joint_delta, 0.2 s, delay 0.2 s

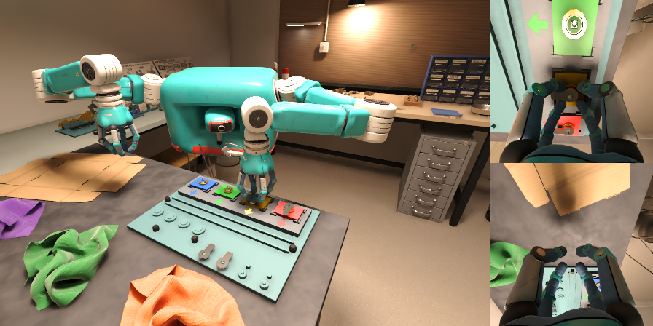R joints 93 58 -59 113 104 -101 -40, 409 -175 942, 0 -1 -100, -47 88 -1, 23, tips 0 -19 123, 19 0 123, 0 18 123, -19 0 124. L joints 76 60 -57 117 -89 97 -77, 420 213 850, 0 0 -100, -86 -52 0, 30, tips 0 22 123, 21 0 123, 0 -21 123, -21 0 123. Torso joints 305. Base. Camera 954 319 1221, -86 -22 -46, -23 97 -3

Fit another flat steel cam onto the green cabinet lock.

R500500500500500500500501t500500500i500500500m500500500r499500500 L527492508467521520581499t500499501i499500500m500501500r500500500 B500500500
